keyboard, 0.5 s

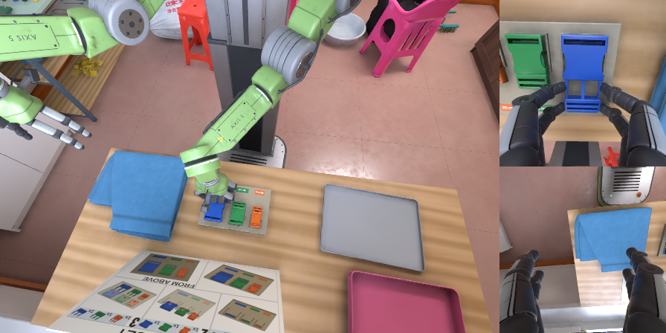R -503 475 314, 0 100 0, 98 0 -21, 126, tips 18 -74 147, 18 74 147, -18 74 147, -18 -74 147. L -118 704 227, 1 100 0, -99 1 16, 47, tips 18 32 146, 18 -31 146, -18 -34 146, -18 34 146. Base. Camera 733, -2 91 42, 100 2 0

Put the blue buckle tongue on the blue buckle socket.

L> s3 z6 thumb 0 8 1 index 0 -11 2 middle 0 -14 2 ring 0 14 2
